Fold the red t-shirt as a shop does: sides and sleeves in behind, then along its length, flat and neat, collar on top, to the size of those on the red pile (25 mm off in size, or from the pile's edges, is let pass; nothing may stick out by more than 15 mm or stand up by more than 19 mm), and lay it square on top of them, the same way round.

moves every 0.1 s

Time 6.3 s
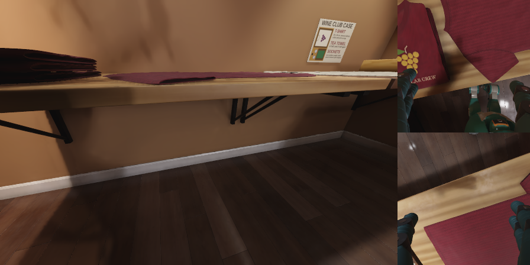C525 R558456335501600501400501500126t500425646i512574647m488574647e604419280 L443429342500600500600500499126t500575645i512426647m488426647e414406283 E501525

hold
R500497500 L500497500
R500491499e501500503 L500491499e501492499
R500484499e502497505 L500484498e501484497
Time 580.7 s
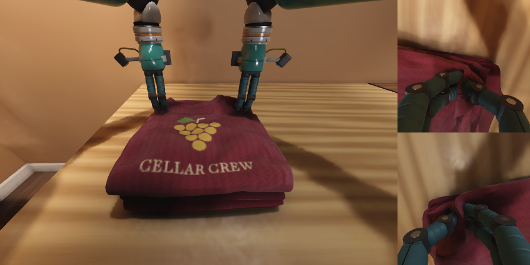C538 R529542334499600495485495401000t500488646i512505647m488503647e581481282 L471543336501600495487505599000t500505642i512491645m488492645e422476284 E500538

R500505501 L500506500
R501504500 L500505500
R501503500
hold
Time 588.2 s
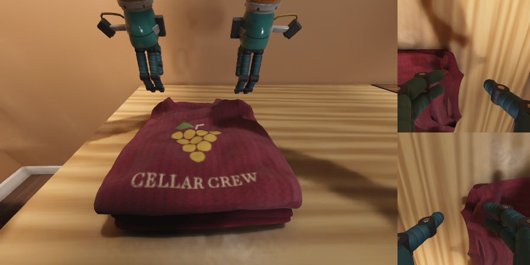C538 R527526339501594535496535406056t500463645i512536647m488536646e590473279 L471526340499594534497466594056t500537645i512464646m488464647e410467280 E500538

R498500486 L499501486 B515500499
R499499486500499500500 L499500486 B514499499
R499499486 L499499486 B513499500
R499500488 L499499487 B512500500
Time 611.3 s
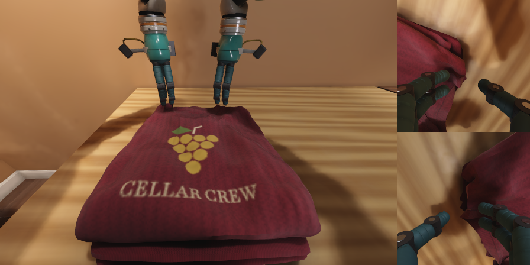C538 R517537341498600494467494406040t500471645i512528646m488528647e564476285 L475537340502600495467506594040t500529645i512472646m488472646e428473285 E500538

R502478498507494498500 L499478497507506501500
R504477495509492498500 L498477495509508502500
R506478492509491498500 L497479493509508502500
R509481489509491498500 L496481492509508502500
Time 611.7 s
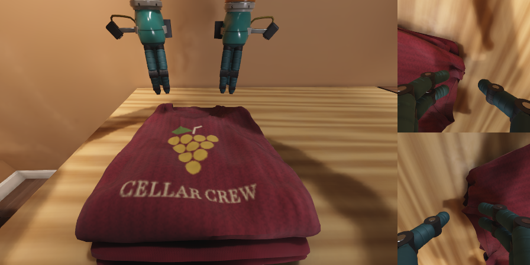C538 R519528339501600508479508403040t500471645i512528646m488528647e574471285 L473528337499600508478492597040t500529645i512472646m488472646e419467284 E500538

R511484487509491498500 L495484490510509502500
R512488487509492498500 L494488488509508502500
R511491487508493498500 L494492488508507502500
R510495488506494499500 L495496491506506501500
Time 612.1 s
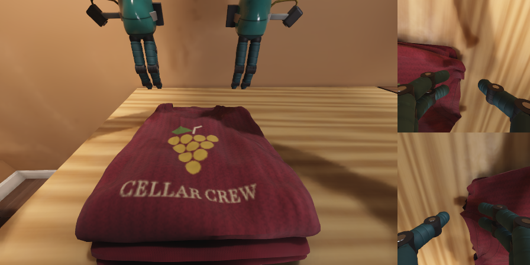C538 R524523333502598521490521403040t500471645i512528646m488528647e586468282 L471523333498598521490479597040t500529645i512472646m488472646e410462281 E500538

R508498491504496499500e516503494 L496498493504505501500
R505500495502498499500 L497500496
hold
L500500500500500500500
hold
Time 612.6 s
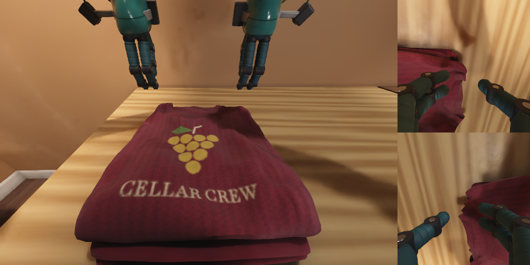C538 R526522332502597524493524403040t500471645i512528646m488528647e590469280 L470522331498597524493476597040t500529645i512472646m488472646e407462280 E500538

L500500500
R502499498501497500500 L497499498502503500500
R505499496503493500500 L494498497504506500500
R509498495505491500500 L492498495504509500500
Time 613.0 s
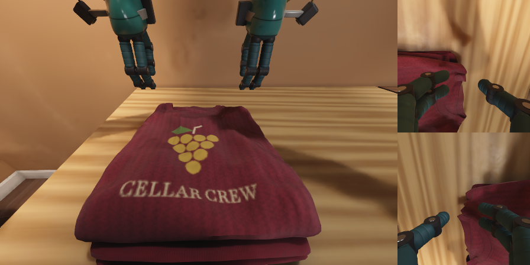C538 R528522330501596527500527404040t500471645i512528646m488528647e592469279 L468522331500596527499473596040t500529645i512472646m488472646e405461278 E500538

R511498494505489500500 L491498494505511500500
R512498492506487501500 L490498493507513499500
R512498492507486501500 L488498491507514499500
R513499491507486501500 L487498490507514499500
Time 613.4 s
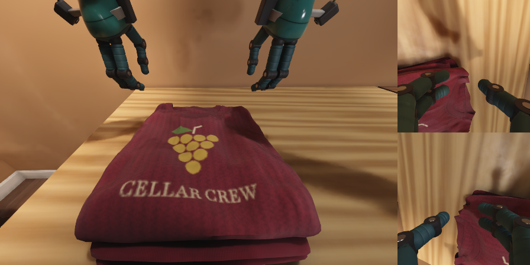C538 R533521327493593536518537409040t500471645i512528646m488528647e603468274 L464521327507593536518463591040t500529645i512472646m488472646e395461273 E500538

R513499490507486502500 L488498490507514498500
R513499490507486502500 L489499490507514498500
R512499490507486502500 L489499490507514498500
R511499490507486503500 L490500490507514497500
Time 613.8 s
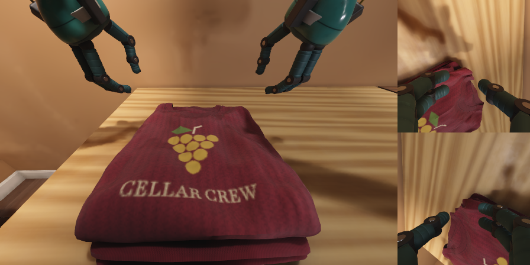C538 R538520323482588543535547419040t500471645i512528646m488528647e614468265 L459520323518588543535453581040t500529645i512472646m488472646e385461264 E500538

R510500489507486504500 L490500489507514497500
R510500489506486504500 L491500489507514496500
R509500489506486504500 L491500489507514496500
R508500488506486504500 L492500489506514495500
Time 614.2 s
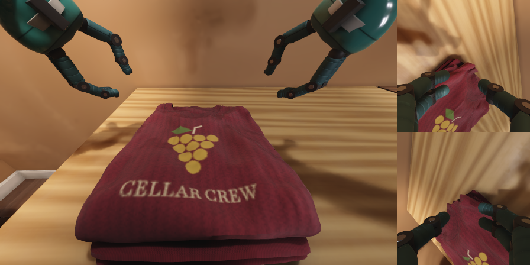C538 R541520318467582546548557433040t500471645i512528646m488528647e624467254 L456520318533582547548443566040t500529645i512472646m488472646e375461253 E500538

R507501488506486505500 L494500488506514495500
R506501488506486506500 L495501488506514495500
R504501487506486506500 L495501487505514494500
R503501487506486506500 L496501487505514494500
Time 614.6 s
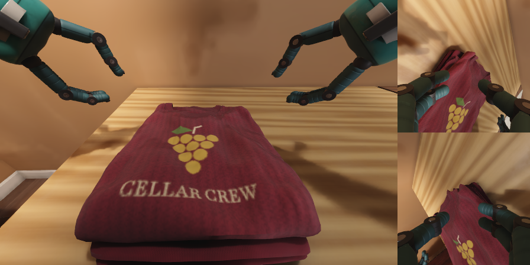C538 R543520313451574545555567450040t500471645i512528646m488528647e631465243 L454520313549575545555433550040t500529645i512472646m488472646e369459243 E500538

R503502487505486506500 L497502487505514494500
R503503487505486507500 L498503486505514493500
R503503486505486507500 L498503486505514493500
R503503485504486507500 L498503486505514493500
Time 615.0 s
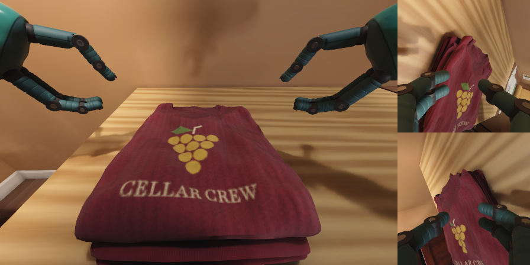C538 R544521306435565538556576467040t500471645i512528646m488528647e635464235 L453521306565566538557425533040t500529645i512472646m488472646e365458236 E500538

R502504485504486507500 L497503485504514492500
R501505485504486508500 L498504484504514492500
R501505484504486508500 L498505484504514492500
R501505482503486509500 L499505483503514491500e496517490
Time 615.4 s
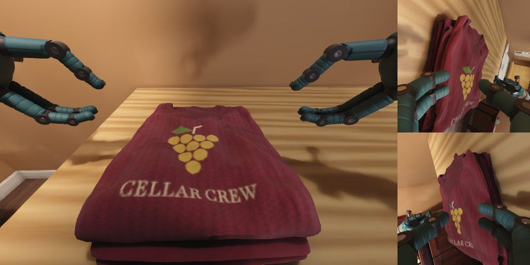C538 R545523299421555527552583482040t500471645i512528646m488528647e637469229 L453523299579555527552417518040t500529645i512472646m488472646e363464230 E500538

R501505482503486509500 L499505482503513491500
R500506482502486509500e501520492 L499505482503513491500
R500506482502487509500 L499506482502514490500
R500506483502488509500 L499506484501513491500
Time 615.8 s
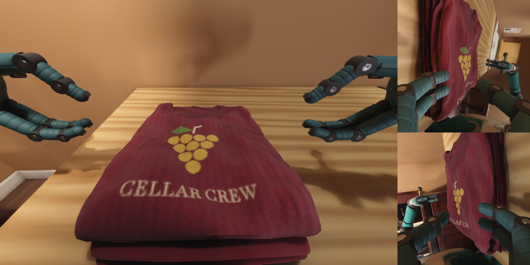C538 R545525291410543512542590494040t500471645i512528646m488528647e637477225 L452525291590543511542409506040t500529645i512472646m488472646e362472226 E500538

R500506485501489508500 L499506485501511492500
R500505487500491506500 L500505487501509494500
R500504489500493505500 L500504490500507495500
R500503494 L500502494
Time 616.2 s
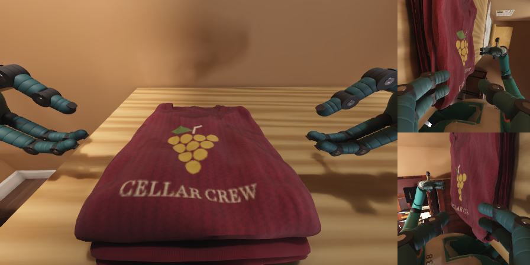C538 R545526285406534501534594500040t500471645i512528646m488528647e637484223 L452526286594534500534406500040t500529645i512472646m488472646e362478226 E500538

hold
hold
hold
B496500500
B483500500
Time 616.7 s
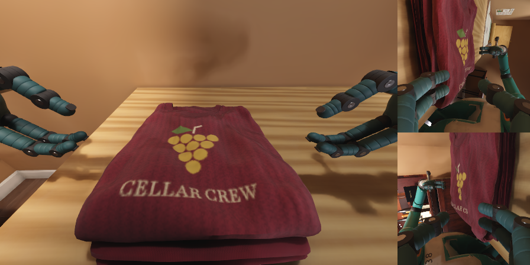C538 R545527285406534500534594500040t500471645i512528646m488528647e636485223 L452527285594534500534406500040t500529645i512472646m488472646e362479225 E500538

B468500499
B456501499
B453501499
B460500499
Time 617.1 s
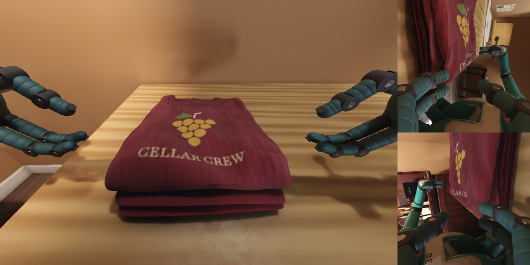C538 R545527285406534501534594500040t500471645i512528646m488528647e636485224 L452527285594534500534406500040t500529645i512472646m488472646e362479226 E500538

B474500500
hold
R500501504
hold
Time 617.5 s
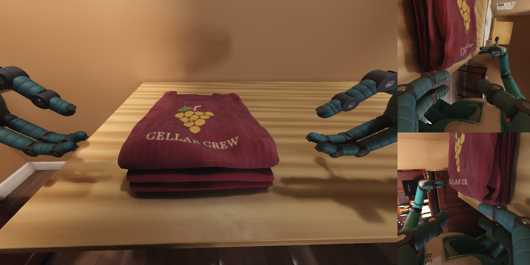C538 R545527285406534501534594500040t500471645i512528646m488528647e637485223 L452527285594535500535406500040t500529645i512472646m488472646e362479226 E500538

R500500500500499500500
hold
hold
hold
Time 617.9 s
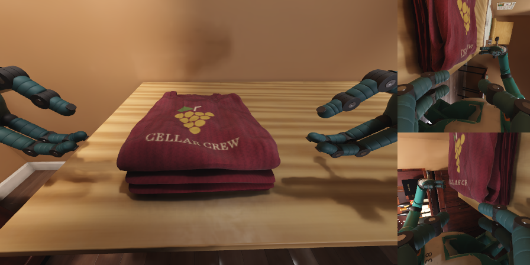C538 R545527285406534500534594500040t500471645i512528646m488528647e636485224 L452527285594535500535406500040t500529645i512472646m488472646e362479226 E500538

hold
Lt500495502i500502502m500502502
Lt500477503i500507505m500507505
Lt500456498i500512508m500513508
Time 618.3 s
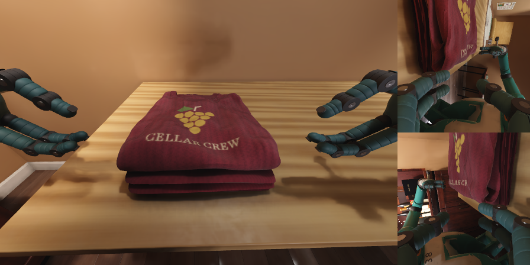C538 R545527285406534500534594500040t500471645i512528646m488528647e636485223 L452527285594535500535406500033t500524647i512473648m488473648e362479226 E500538

Lt500441486i500517507m500517507
Lt500449481i500513504m500513504
Lt500468484i500509501
Lt500477484i500507500m500507500
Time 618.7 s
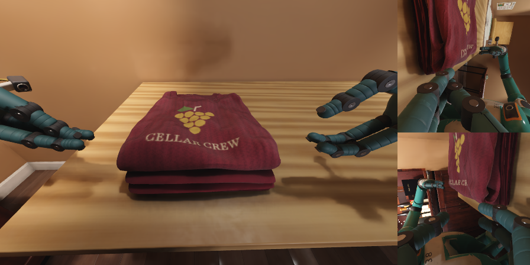C538 R545527285406534500534594500040t500471645i512528646m488528647e636485223 L452527285594534500534406500000t500479644i512478657m488478657e362479226 E500538

Lt500485490i500507499m500507499
Li500509500m500508500
Rt500506501i500498502m500498501 Lt500488490i500509499
Rt500525503i500493505m500494504
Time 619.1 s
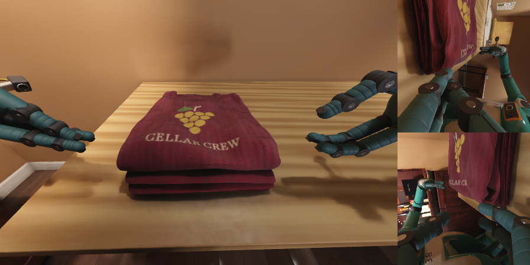C538 R545527285406534500534594500037t500474646i512528648m488528647e636485223 L452527285594534500534406500000t500478643i512475658m488475658e362479226 E500538

Rt500546497i500487507m500487508 Li500507499m500512499
Rt500560485i500483507m500488508 Lt500485487m500513499
Ri500487504m500486504
Rm500491501 Lt500484486i500507500
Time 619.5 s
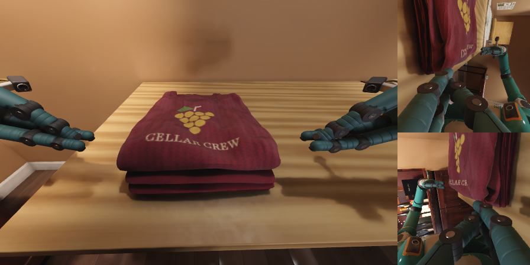C538 R545527285406534500534594500000t500520644i512522657m488522657e636485223 L452527285594534500534406500000t500479643i512476657m488476658e362479226 E500538

Rt500517489i500492500m500491500 Lt500485487m500511499
Rt500515490i500493499m500492499 Lt500485486m500510499
Ri500493500m500493500
R495499503500500502500t500514490i500493500 L505499502500500498500i500510499m500511499
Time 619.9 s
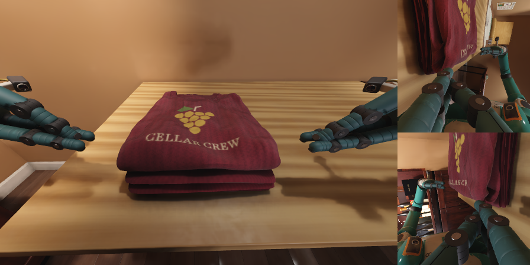C538 R545527285406534500534594500000t500521644i512525658m488525658e636485223 L453527285594534500534406500000t500480643i512476658m488477658e362479226 E500538

R488498506500500504500t500513490 L512498506500500496500t500482484
R482497509500500506500i500490499m500495500 L519497509500500494500t500484485i500510499
R477497512500500508500i500490499m500491499 L525496511500500492500i500511499m500510499
R472498513500500509500t500515488i500490499m500493499 L530497513500500490500t500484484
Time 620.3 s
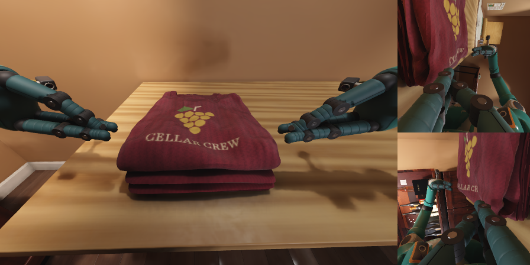C538 R536525290403524500524597500000t500520644i512524658m488524658e633492228 L462525290597524500524403500000t500481642i512478658m488478658e365486230 E500538

R468498513500500510500m500492499 L533498514500500489500t500482483m500509499
R466499513500500508500t500516487i500490499m500492499 L535499513500500492500
R466500513500500505500t500515487i500490499 L536499512500499496500t500483484i500509499
R468501512t500516486i500489499 L534500511500499498500t500483483m500508499
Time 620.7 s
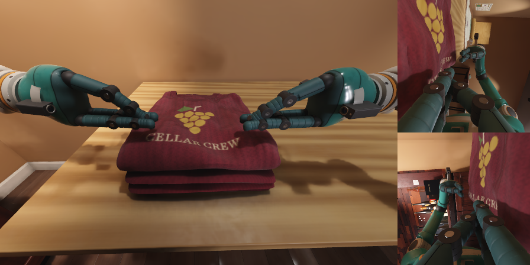C538 R521524295401514499514599500000t500518644i512522658m488522658e625503236 L478524295599514500514401500000t500481642i512478658m488478658e373498238 E500538

R470502510i500489499 L530501510
R475502508500501500500t500521482 L526502508t500483483e513504518
R480501506t500518485m500495500 L521502506i500508499
R488501504t500520482i500491499 L513501504t500482482
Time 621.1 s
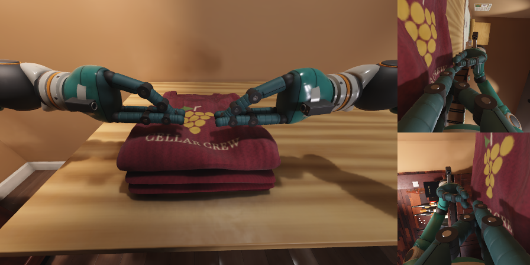C538 R511525298401514500514599500000t500518644i512521658m488522658e619507242 L488525298599514500514401500000t500483642i512479658m488479658e379501246 E500538

Rt500516485 Lt500482483i500507499
Rt500517484i500491499m500495499
Ri500491499m500496500 Lt500482482
Rt500518483m500498500 Lt500483484
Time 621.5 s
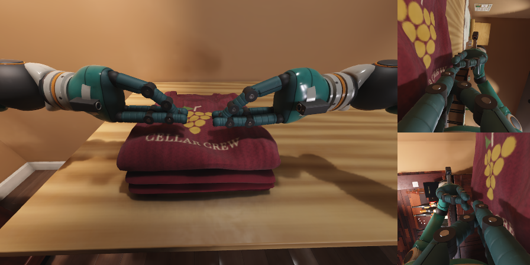C538 R511525299401514500514599500000t500519642i512522658m488523658e618507243 L488525299599514501514401500000t500484642i512480657m488480657e380501246 E500538

R500502500t500517484i500492499m500493499 L500502500
R500505500t500517484m500494499 L500505500t500483484
R500508499t500517483m500496500 L500508500t500483484
R500509499t500516484i500492499m500494499e498502500 L500509500
